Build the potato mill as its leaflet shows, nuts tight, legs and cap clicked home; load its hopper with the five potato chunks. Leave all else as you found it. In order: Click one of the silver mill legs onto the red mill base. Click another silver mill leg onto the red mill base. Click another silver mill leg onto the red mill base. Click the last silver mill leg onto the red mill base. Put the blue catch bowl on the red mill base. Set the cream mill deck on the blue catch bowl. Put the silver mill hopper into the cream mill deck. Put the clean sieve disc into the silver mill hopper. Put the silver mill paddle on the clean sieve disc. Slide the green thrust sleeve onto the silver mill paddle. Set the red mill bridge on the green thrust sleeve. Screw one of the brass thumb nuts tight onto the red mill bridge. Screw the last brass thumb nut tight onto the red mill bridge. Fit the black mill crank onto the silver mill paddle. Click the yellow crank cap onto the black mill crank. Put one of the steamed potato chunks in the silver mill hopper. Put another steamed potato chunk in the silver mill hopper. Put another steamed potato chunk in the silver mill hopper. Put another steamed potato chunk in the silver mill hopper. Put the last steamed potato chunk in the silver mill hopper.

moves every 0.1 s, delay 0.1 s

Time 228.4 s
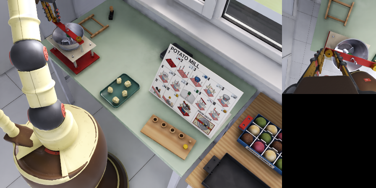C558 R385752538500600500598500480037e402640443

R501499499501437501500
R501498499501437500500
R501498499501438500500
R500498498500438500500
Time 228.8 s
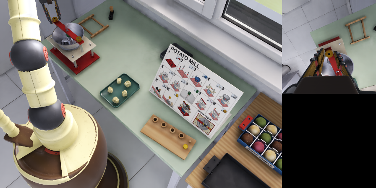C558 R385752538500600500578500562037e402640443

R500498498500437500500
R500498499500437501500
R501498499501438501500
R501498499501438501500
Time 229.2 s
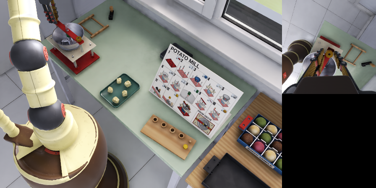C558 R385752538500600499503501600037e402640443

R501498498501438501500
R500498498500437500500
R501498499500437500482
R500498499500437501500
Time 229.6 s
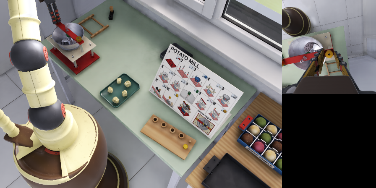C558 R385752538500600500425500567037e402640443

R501498499500442501500
R501498498501462501500
R501498498501484500500
hold
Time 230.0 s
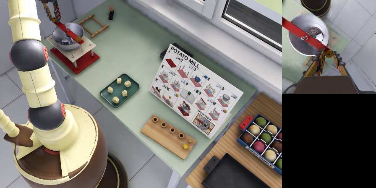C558 R385752538500600500400500507028e402640443

hold
R501498498
hold
hold
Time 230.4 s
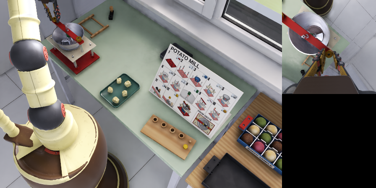C558 R385752538500600500400500506027e402640443

R501498498500525500500
R501498498499550500500
R501498498499563500500
R501498498499564499500
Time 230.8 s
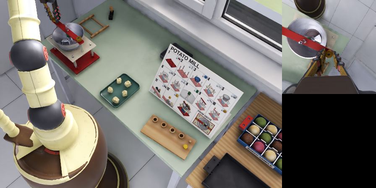C558 R385752538500600500407500537027e402640443

R501498498499564499500
R502498498499564499500
R502498498499564499500
R502498498499564499500
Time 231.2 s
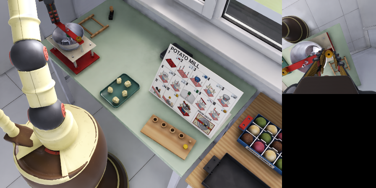C558 R385752538499600500480499598027e402639443

R501498498499564499500
R501498497499564500500
R501498497499564500500
R501498497499564500500
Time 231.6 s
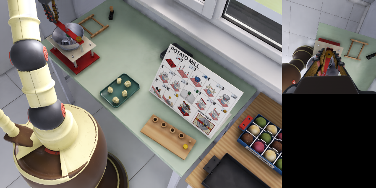C558 R385752538500600501555500584027e402639443

R501498497499564500500
R501498497499564500500
R501498497499564500500
R501498497499564500500
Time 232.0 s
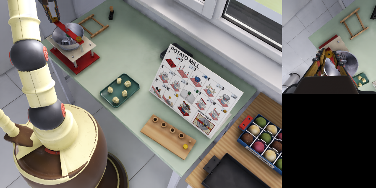C558 R385752538500600501600500499027e402639443

R501498497499564500500
R501498497499564500500
R501498497499564499500
R500498498499564499500
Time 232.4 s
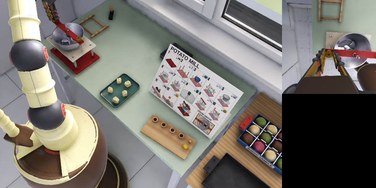C558 R385752538500600500571501430027e402639443

R500498498499564499500
R500498498499564500500
R500498498499564500500
R500498498499563500500
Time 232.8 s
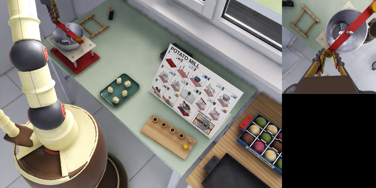C558 R385752538500600500479500402027e402639443

R501498498499563500500
R501498498499560500500
R501498498499540500500
hold
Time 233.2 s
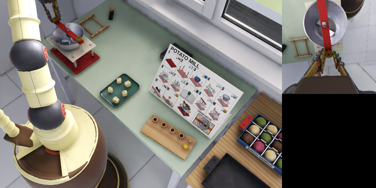C558 R385752538500600500413500450027e402639443

hold
R501498498500500500500
hold
hold
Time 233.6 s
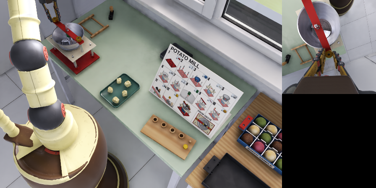C558 R385752538500600500410500456027e402640443

R501498498500499500514
R501498498500497500510
R501497498500493500500
R501497498500486500500
R501498498500468500500
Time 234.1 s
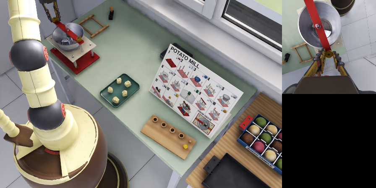C558 R385752538500600500414500448030e402639443

R501498499500450501500
R500499499500440501500
R500498499500438501500
R501498499501437500500
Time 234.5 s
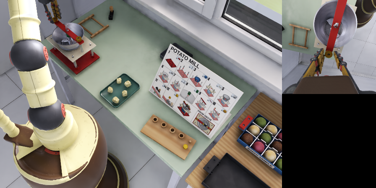C558 R385752538500600499473499404037e402640443

R501498499501437500500
R501498498500437501500
R500498498500438501500
R501498499500438501500
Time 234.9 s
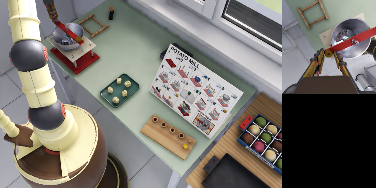C558 R385752538500600500548500412037e402640443

R501498499501437500500
R501498499501437500500
R500498498500437501500
R500498498500438501500
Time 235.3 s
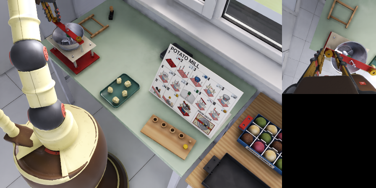C558 R385752538500600500600500491037e402640443

R501499499500438501500
R501498499501438500500
R501498499501437500500
R500498499501437501500
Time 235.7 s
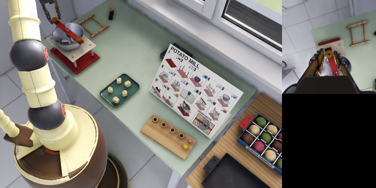C558 R385752538500600500571500570037e402640443

R500498499500437501500
R501498499500438500500
R501498499501438500500
R500498498501438501500
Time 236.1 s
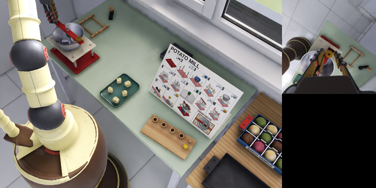C558 R385752538500600500492500600037e402640443

R500498498500437501500
R501498498500437500500
R501498499501437500482
R500498499501438501500
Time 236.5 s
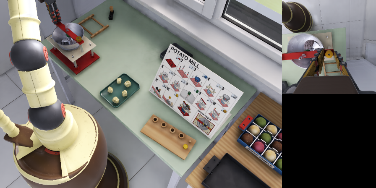C558 R385752538500600500419500558037e402640443

R500498498500442501500
R501498498500462501500
R501498499500484500500
hold
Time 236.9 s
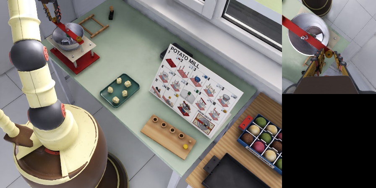C558 R385752538500600500400500506030e402640443

R500498498500500500500
hold
hold
hold
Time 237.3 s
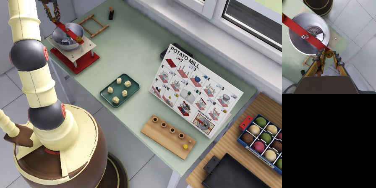C558 R385752538500600500400500506027e402640443

R500498499500524500490
R501498499500549500500
R501498499500562500500
R501498499500562499500
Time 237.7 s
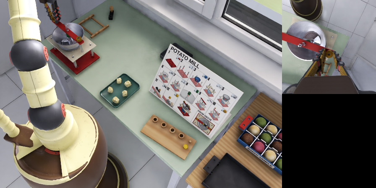C558 R385752538500600500417500556027e402640443

R501498499500562499500
R501498499499563499500
R501498499499563499500
R501498499499563499500
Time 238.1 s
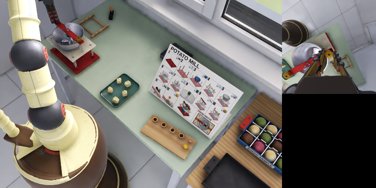C558 R385752538500600500489500599027e402640443

R502498498499563499500
R502498498499563500500
R502498498499563500500
R502498498499563499500
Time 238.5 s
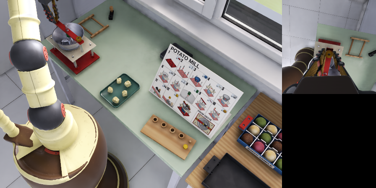C558 R385752538500600500561500579027e402640443

R502498497499563499500
R502498497499562500500
R502498497499562500500
R501498497499563499500
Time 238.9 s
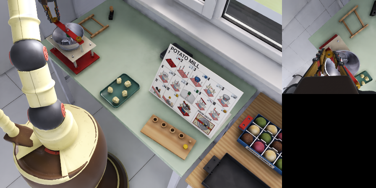C558 R385752538500600500600500494027e402640443

R501498497499564499500
R501499497500564499500
R501499498500557500500
R501499498500550500500
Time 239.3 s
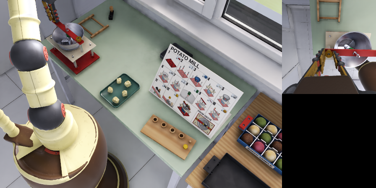C558 R385752538500600500562501422027e402640443

R502499498499546499500
R502499498499545499500
R501499497499546500490
R500498497500545500490
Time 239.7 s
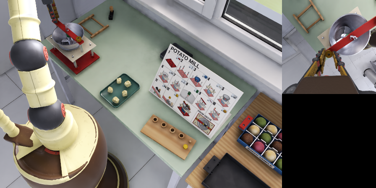C558 R385752538500600500506500400027e402640443

R501498498500545499490
R502498498499545499490
R502498497499545499500
R501498497500546500490
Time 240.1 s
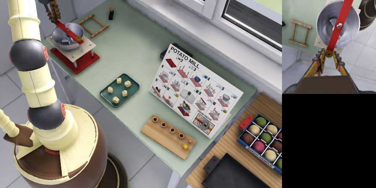C558 R385752538500600500447500415028e402640443

R500498498500545500490
R501499498500542500490
R501499497499528499500
hold
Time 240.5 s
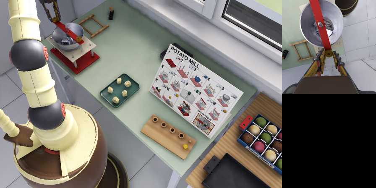C558 R385752539499600501413500451027e402640443

hold
hold
hold
hold
R501498498500500500500
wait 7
R501498499500500500515
R501498499500500500513
hold
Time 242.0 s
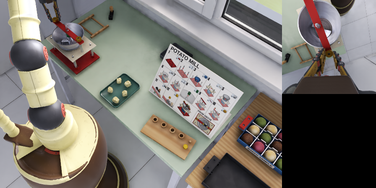C558 R385752539500600500411500454027e402640443

hold
hold
hold
R500498498
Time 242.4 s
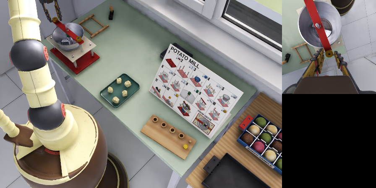C558 R385752539500600500411500454040e402640443

hold
hold
hold
R501489498500501500500
R503479497500500500504
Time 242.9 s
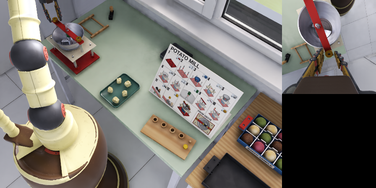C558 R385752539500600500411500454040e402640443

R510474499500495500500
R519478500500488500500
R529486504500482500500
R537494505500476501500
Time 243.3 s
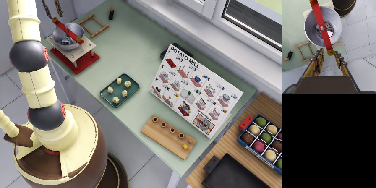C558 R389744539500600500416500445040e405637441

R548503507499468501500
R558508509500461500500
R564513509501458500500
R564518509501457500500
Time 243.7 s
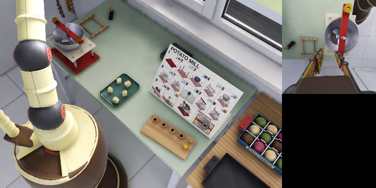C558 R410746542500600500450499414044e415639444

R564523508501457500500
R563525509501457500500
R561529508501458499500
R560530509501459499500
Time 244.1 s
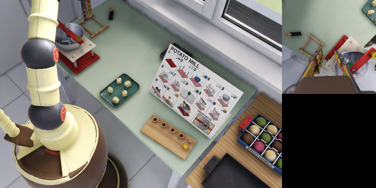C558 R435755546499600500507500400044e427646450

R559532508501460499500
R560532509501460500500
R559533509501460500500
R559533509501460500500
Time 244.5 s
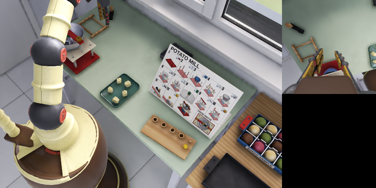C558 R459769550499600499559500419044e439659457

R559532509501460499500
R559531508502460499500
R554529508502463500500
R548526507501467500500
